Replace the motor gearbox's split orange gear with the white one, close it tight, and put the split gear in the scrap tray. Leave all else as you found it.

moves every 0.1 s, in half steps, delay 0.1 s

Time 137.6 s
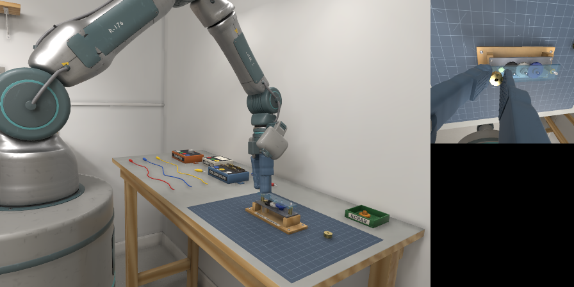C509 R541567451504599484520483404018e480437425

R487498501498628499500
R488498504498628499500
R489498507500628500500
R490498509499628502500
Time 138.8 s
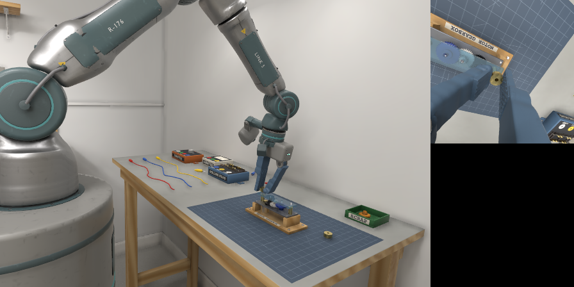C509 R538567455488598513431482570017e484437417

R510498502498628499500
R511498498498626499500
R510498495500618500500
R508498495500612500500
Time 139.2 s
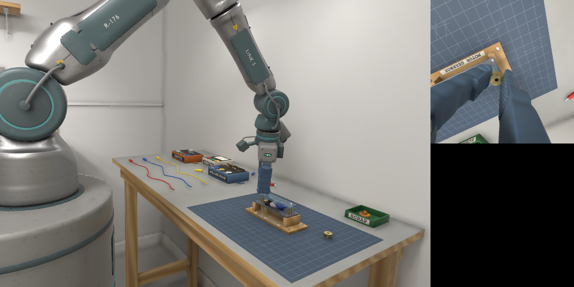C509 R541567456504598517522482596017e480433417

R507498492500606500500
R505498491500604500500
R504498491499602502500
R502498490499604502500
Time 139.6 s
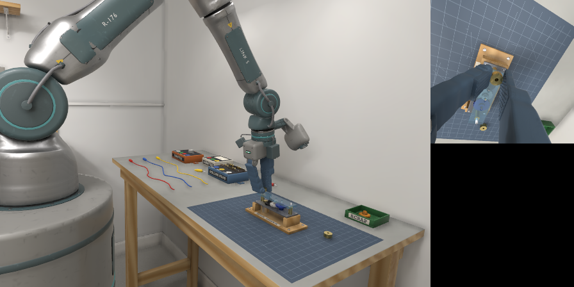C509 R542567455515598510581482555017e478432418

R500498489499604502510
R499498491500578500508
R498498495500540500500
R497498497
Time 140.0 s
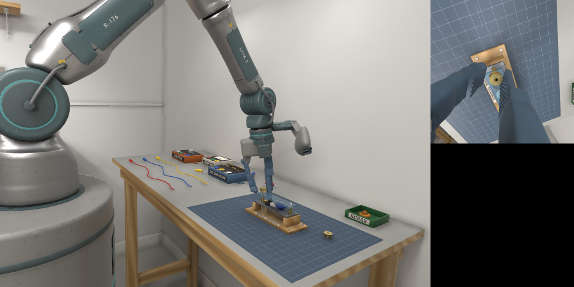C509 R543567453517598500598483493027e477432421

hold
R497498501500474500500
R500496506500436500500
R501496509500408500500
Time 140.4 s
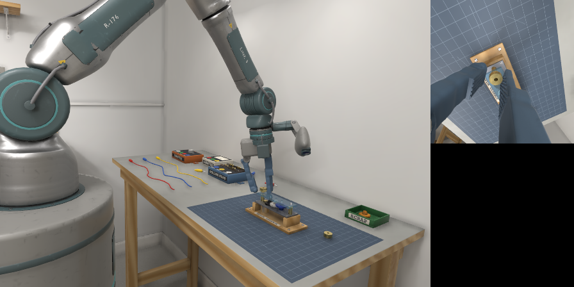C509 R543567453518598500598482493026e477432421

R498496510500398500500
R496496511503396499500
R492496510503396499500
R489496507503394499500
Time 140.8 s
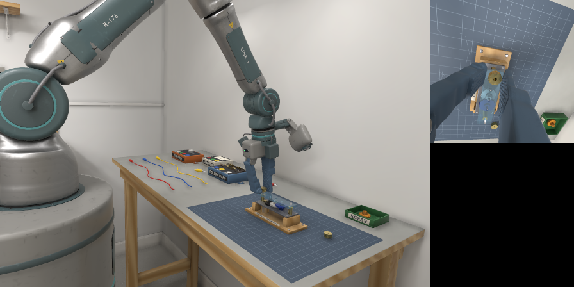C509 R543567455514599510581483556026e478432419

R487498506502390501500
R485498505502382501500
R485498501503376499500
R484498498503372499500
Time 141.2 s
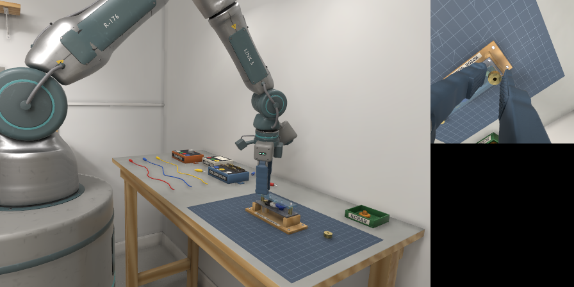C509 R541567456503598517520483596026e480433417

R482498496500372500500
R486498493500372500500
R486498491502372501500
R490498488502372501500
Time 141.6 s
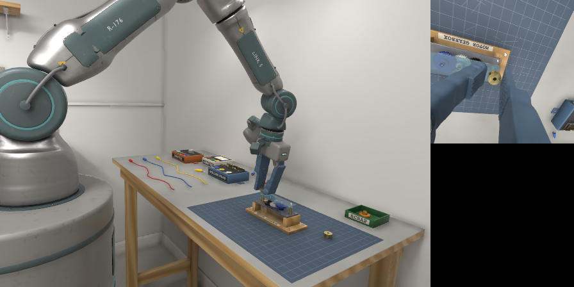C509 R538567456490599514438483576026e484437418

R492498486500372500500
R496498483500372500500
R499498485501372498500
R502498484501372498500
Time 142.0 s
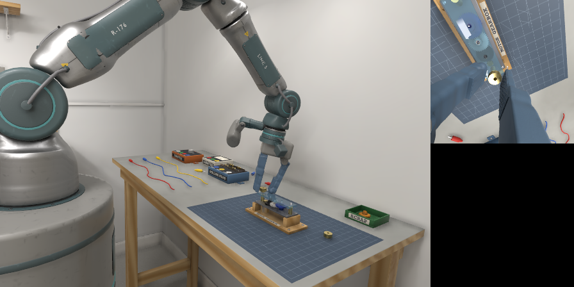C509 R537567453483599500401483499026e485440421

R505498487500372500500
R507496488500372500500
R510498491500372500500
R511498493501372498500
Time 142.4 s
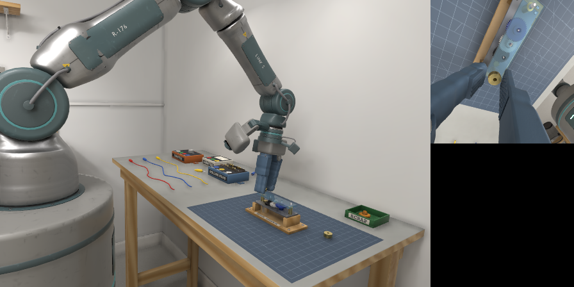C509 R538567450489599487439483422026e484440424

R512498496501374498500
R513498500501374498500
R509498504499388497475
R505498504499432497500
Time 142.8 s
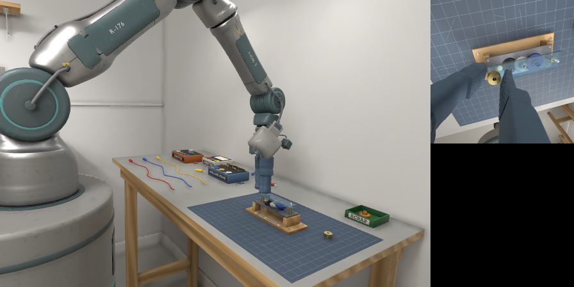C509 R541567450502599484511484402026e480437425

R499498502501474498500
hold
R499498497
hold
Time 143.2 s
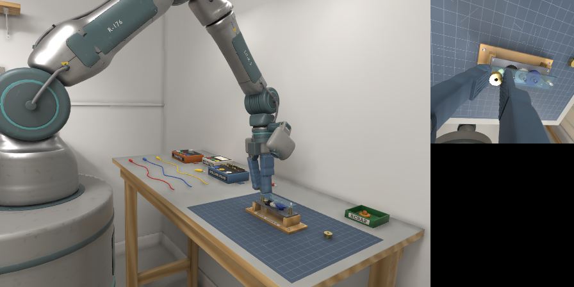C509 R542567451509599486550483415019e479436425

hold
R495498496499550502500
R489498496499600502500
R486498497500628500500
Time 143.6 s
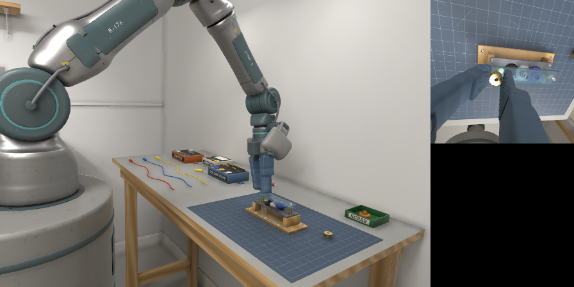C509 R541567450505599484531483407019e479436425

R487498501498630499500
R488498504498628499500
R489498507499628502500
R491498507500628500500
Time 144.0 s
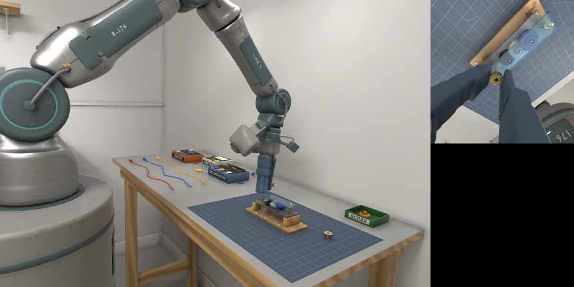C509 R539567451491599486447483417019e483440425

R492498510500630500500
R494498511499630502500
R498498512499630502500
R500498511499628502500
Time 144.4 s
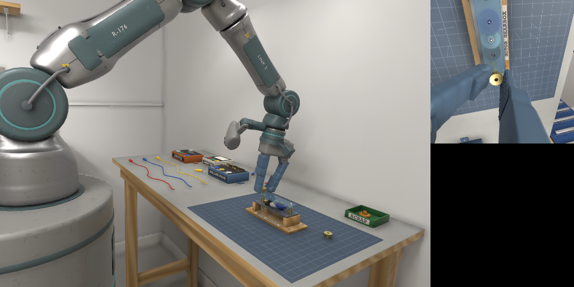C509 R537567453484599497404483479019e485440422

R503498510500628500500
R505498508500628500500
R508498507499630502500
R509498505499630502500
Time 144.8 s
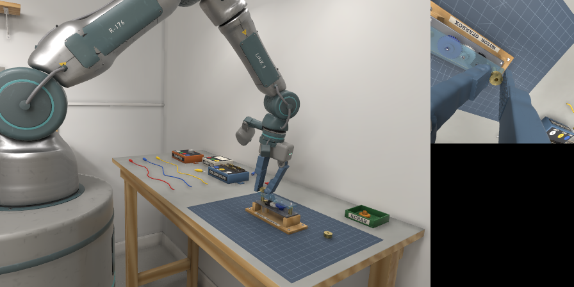C509 R538567455488598513430483569019e485438418

R509498504500628500500
R511498500498628499500
R510498497498626499500
R508498495500620500500
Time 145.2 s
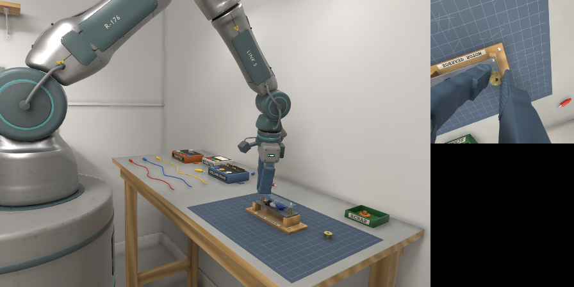C509 R540567456500598518500482598019e482434417

R507498494500612500500
R505498491499608502500
R504498491499604502500
R502498490499602502500
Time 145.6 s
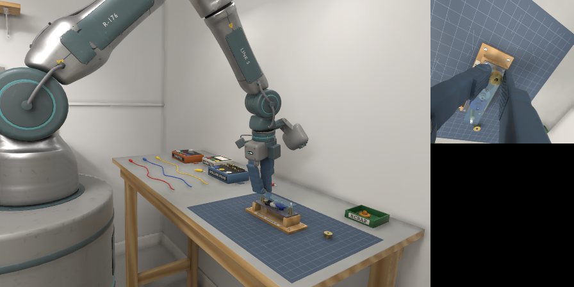C509 R542567455514598512577482562019e478432418

R500498489500602500500
R500498489498604499510
R499498491499578502506
R498498495500540500500
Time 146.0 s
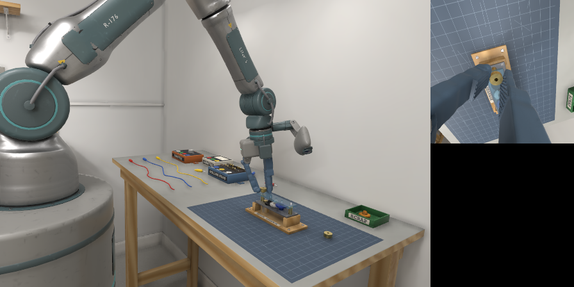C509 R543567453518598502598482506019e477432421

hold
hold
hold
hold
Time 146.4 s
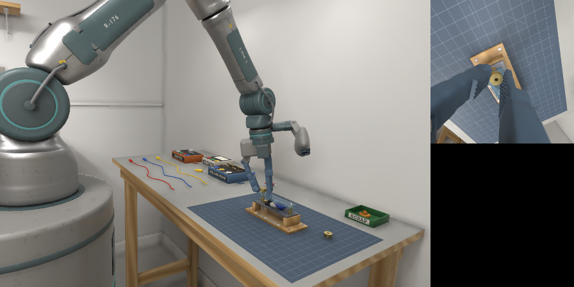C509 R543567453518598499598482488019e477433421

hold
hold
R497498501500476500500
R500496506500436500500
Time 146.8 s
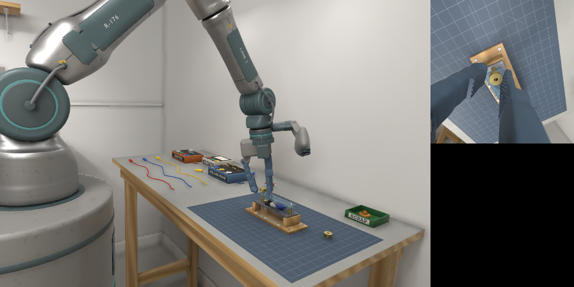C509 R543567453518598499598482489025e477433421

R500496511500408500500
R498496510500398500500
R496496511502398501500
R492496510503396499500
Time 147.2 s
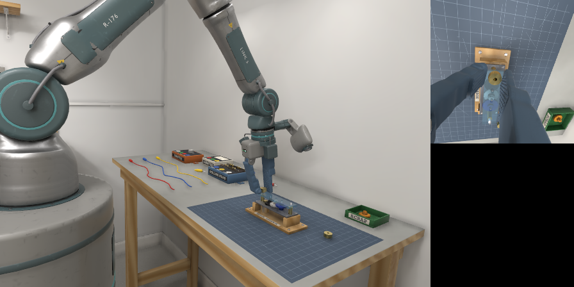C509 R543567455515598508586483548025e478432419

R489498507503394499500
R488498504503390499500
R486498503502382501500
R484496503500376500500
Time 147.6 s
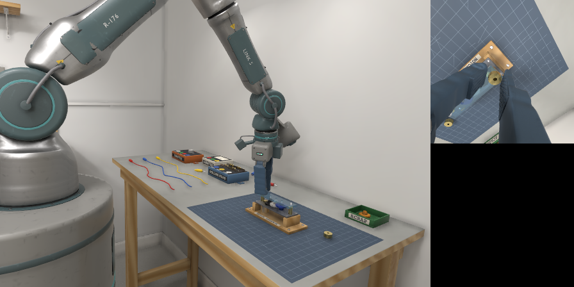C509 R541567456506598517531482593025e480433417

R483498500500372500500
R484498496502370501500
R484498492502370501500
R487498489502372501500
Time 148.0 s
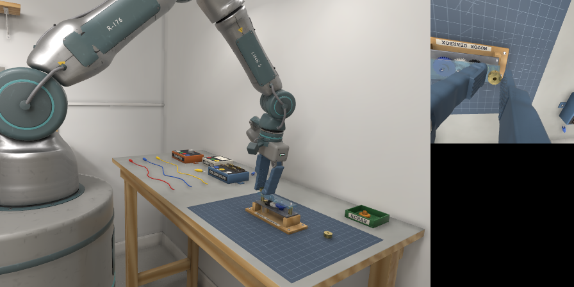C509 R539567456491598515446483583025e483436417

R490496488503372499500
R492498486500372500500
R495498485500372500500
R499498485500372500500
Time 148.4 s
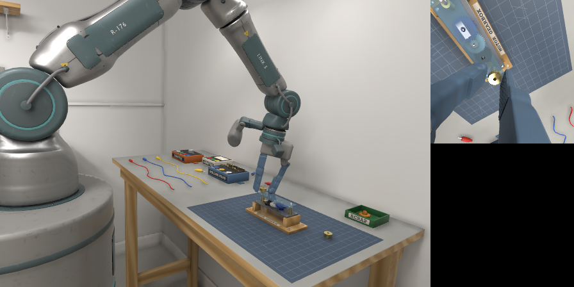C509 R537567453483599502402483510025e485439420

R502498484500372500500
R504498484501372498500
R507498488501374498500
R510498491501374498500
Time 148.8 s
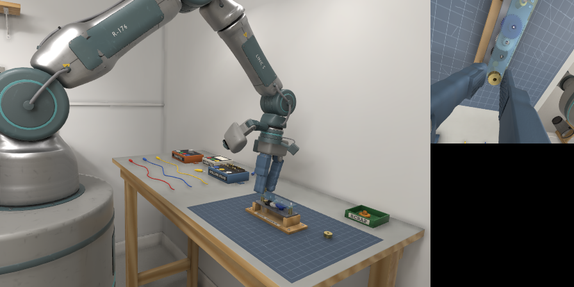C509 R538567451488599489431484430025e484440423

R513498494498372499500
R512498496498372499500
R512498502501372498500
R509498505501388498475
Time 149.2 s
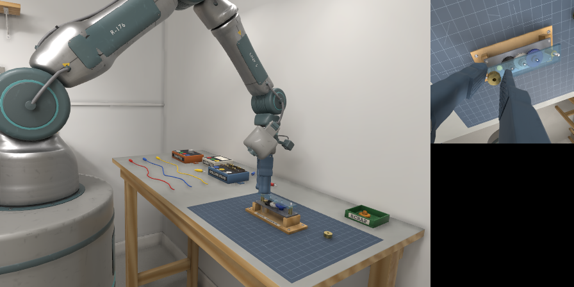C509 R540567450500599483500483401025e481438425

R505498504501432498500
hold
hold
hold
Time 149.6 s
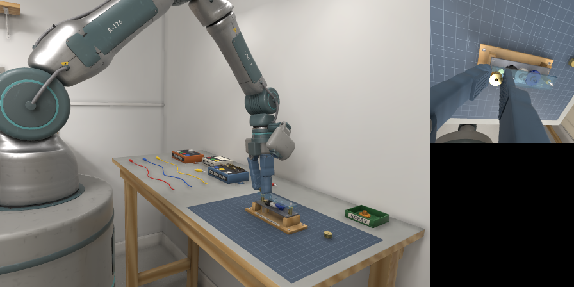C509 R542567451509599486550483415019e479436425

R500498496500500500500
hold
hold
R493498495500550500500
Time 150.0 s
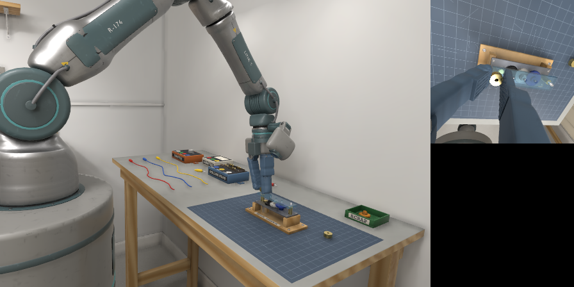C509 R542567451509599486550483415018e479436425

R489498496499600502500
R486498497499628502500
R485498499500630500500
R487498501500630500500
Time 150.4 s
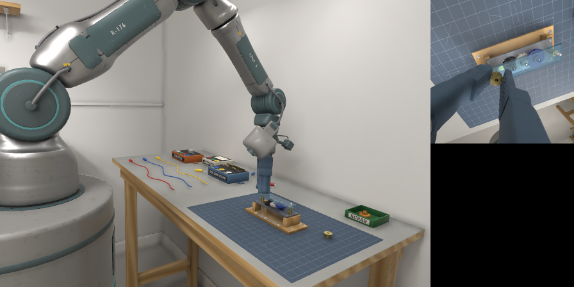C509 R540567450498599483488483402018e481438425

R488498504500628500500
R489498507499628502500
R490498509499628502500
R494498511499628502500
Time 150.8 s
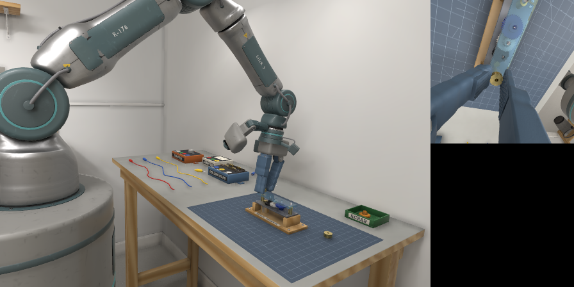C509 R538567451487599490422483439017e484440423

R496498511499628502500
R500498513499628502500
R502498511500628500500
R505498510500628500500
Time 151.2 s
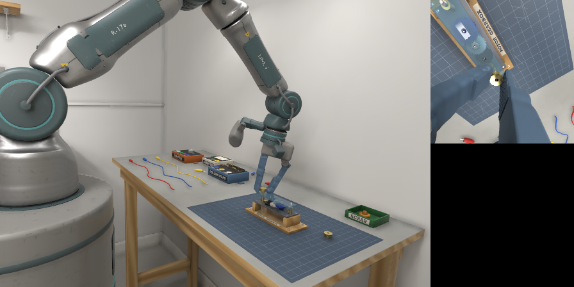C509 R538567454484598506407482533017e485439420

R507498509497628501500
R508498507497628501500
R509498504500628500500
R510498502500628500500
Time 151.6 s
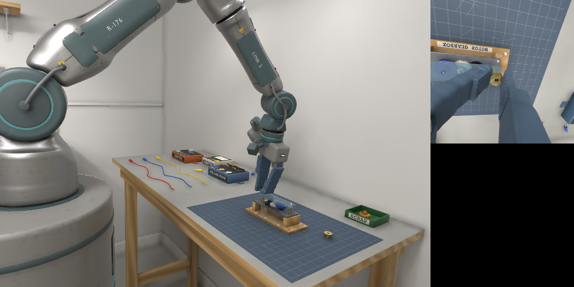C509 R539567455492598516458483589017e483436417

R511498498498626499500
R510498495497618501500
R508498495500610500500
R507498492500606500500
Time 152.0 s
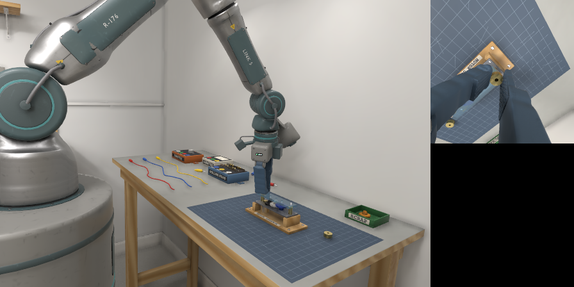C509 R542567455509598515549483585017e480433417

R505498491500604500500
R504498491500604500500
R502498490500604500500
R500498489499602502510
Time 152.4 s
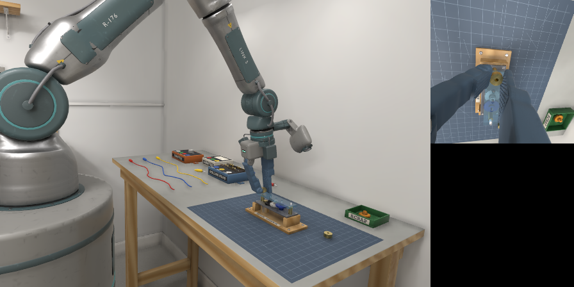C509 R543567454517598506593482531017e478432419

R499498491499578502508
R500498494500540500500
hold
hold
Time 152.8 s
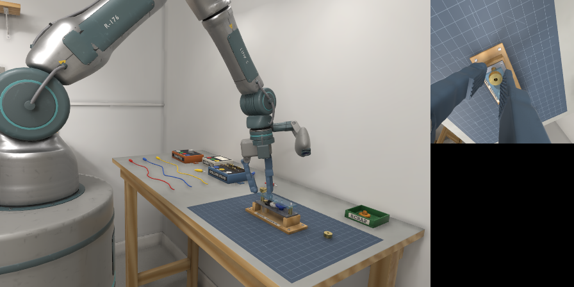C509 R543567453518598499598482488026e477433421

R497498501500476500500
R500496506500436500500
R501496509500408500500
R498496510500398500500
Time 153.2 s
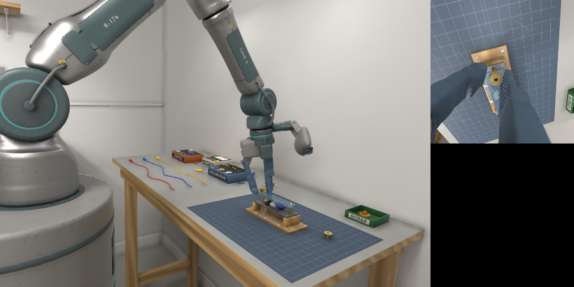C509 R543567454517598503597483515026e477432421

R494496511503398499500
R492496510503396499500
R489496507503394499500
R487498506502390501500
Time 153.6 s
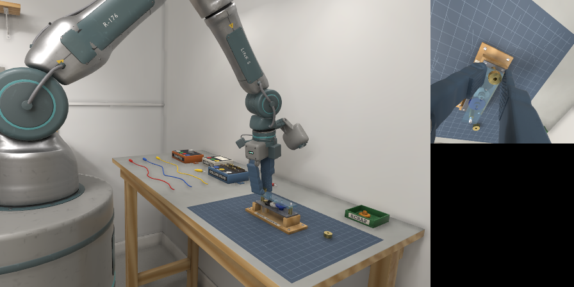C509 R542567456512598513564482575026e479432418

R485498505502382501500
R484498503502376501500
R484498498503372499500
R482498496503370499500
